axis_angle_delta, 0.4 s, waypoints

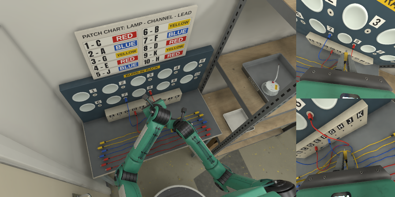R 610 -76 903, 65 5 -76, -21 -95 -25, 11. L 675 37 1067, 70 1 -71, 18 -97 16, 11. Base. Camera 211 208 2031, 45 -16 -88, -32 -95 1

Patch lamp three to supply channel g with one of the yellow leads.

right position: 5.2 3.2 -3.3; rotation: 0.16 -0.13 0.98 12.0; gripper: 0.0
left position: 4.7 -4.8 2.6; rotation: 0.05 0.25 -0.97 11.0; gripper: 0.0
base: 0.0 0.0 0.0
